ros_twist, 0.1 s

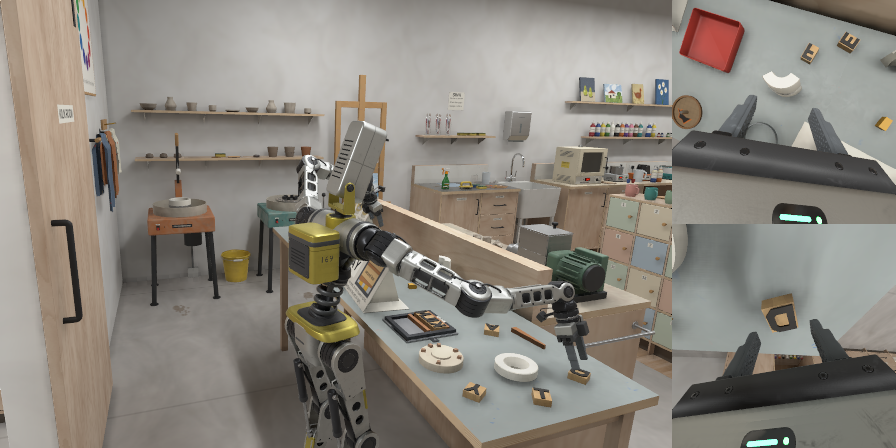R 458 -649 57, 9 -36 -93, 97 23 0, 67. L 532 415 255, 48 19 -86, -5 -97 -25, 70. Base. Camera -835 -1272 745, 54 81 -23, 83 -55 2

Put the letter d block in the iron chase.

right_twist: {linear: {x: 0.003, y: -0.011, z: -0.090}, angular: {x: 0.01, y: 0.05, z: 0.00}}
right_gripper: {position: 0.067}
left_twist: {linear: {x: 0.000, y: 0.000, z: 0.000}, angular: {x: 0.00, y: 0.00, z: 0.00}}
left_gripper: {position: 0.070}
cmd_vel: {linear: {x: 0.000, y: 0.000}, angular: {z: 0.00}}
